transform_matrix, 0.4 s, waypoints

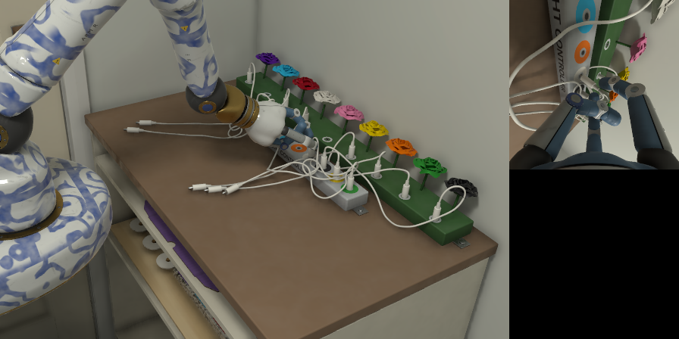R 626 -39 920, 82 -16 -55, 49 -32 81, 26, tips 0 28 102, 15 8 146, -15 9 146. Base. Camera -67 -922 1585, 45 70 -55, 85 -52 4
matrix: 0.308 0.487 0.817 0.626 0.934 -0.319 -0.162 -0.039 0.182 0.813 -0.553 0.920; gripper: 0.026; thumb: 0.000 0.028 0.102; index: 0.015 0.008 0.146; middle: -0.015 0.009 0.146
base: 0.000 0.000 0.000

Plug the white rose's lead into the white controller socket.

matrix: 0.308 0.487 0.817 0.626 0.934 -0.320 -0.161 -0.039 0.182 0.813 -0.553 0.919; gripper: 0.017; index: -0.011 -0.006 0.130; middle: 0.011 -0.006 0.130
